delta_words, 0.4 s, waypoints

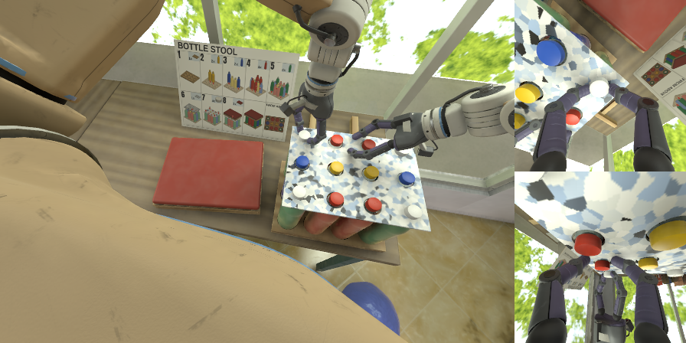R 248 441 323, -59 76 28, -43 0 -90, 31, tips 0 -23 146, 0 24 147. L 124 441 353, 0 100 1, -53 0 85, 23, tips 0 19 145, 0 -21 146. Base. Head 31 61. Camera 1478, 0 88 48, 100 0 0

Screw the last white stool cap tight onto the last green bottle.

R right 1 down 9 near 2 tipright 1 open 2t500500500i500502502 L left 1 down 1 cw 49 close 15t500472486i500541477 B500500500
